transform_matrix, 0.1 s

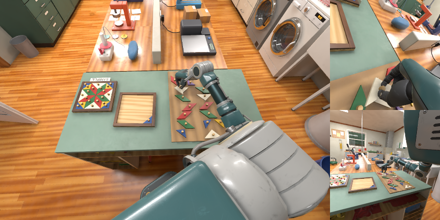R 503 -388 68, -1 -1 -100, 99 14 -1, 0, tips 15 37 125, 16 59 126, 7 44 68, -10 41 61, -21 40 56. Base. Head -32 60. Camera 109 -40 695, 42 -26 -87, -52 -85 0
matrix: -0.143 0.990 -0.009 0.503 0.990 0.143 -0.007 -0.388 -0.006 -0.010 -1.000 0.068; gripper: 0.000; thumb: 0.015 0.037 0.125; index: 0.016 0.059 0.126; middle: 0.007 0.044 0.068; ring: -0.010 0.041 0.061; little: -0.021 0.040 0.056
base: 0.000 0.000 0.000
head: -0.551 1.052

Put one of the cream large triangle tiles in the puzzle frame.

matrix: -0.148 0.989 -0.011 0.501 0.989 0.148 -0.006 -0.331 -0.004 -0.012 -1.000 0.067; thumb: 0.017 0.044 0.123; index: 0.017 0.052 0.124; middle: 0.007 0.043 0.069; little: -0.021 0.040 0.055
